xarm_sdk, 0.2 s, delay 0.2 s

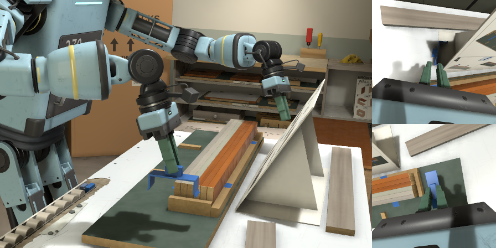R 510 -419 146, 33 0 -94, 0 -100 0, 13. L 675 203 132, 37 -24 -90, -26 -95 14, 14. Base. Camera 799 -1407 494, -25 94 -25, 96 27 5
right.set_servo_cartesian([509.7, -418.5, 145.7, -180.0, -19.4, 0.1])
right.set_gripper_position(98)
left.set_servo_cartesian([675.4, 202.8, 131.7, 170.9, -24.7, -11.7])
left.set_gripper_position(111)
base.move(0.0, 0.0, 0.0)

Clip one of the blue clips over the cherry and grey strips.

right.set_servo_cartesian([519.0, -333.7, 167.1, -179.9, -19.4, 0.2])
right.set_gripper_position(0)
left.set_servo_cartesian([665.4, 210.0, 105.5, 162.0, -26.9, -6.4])
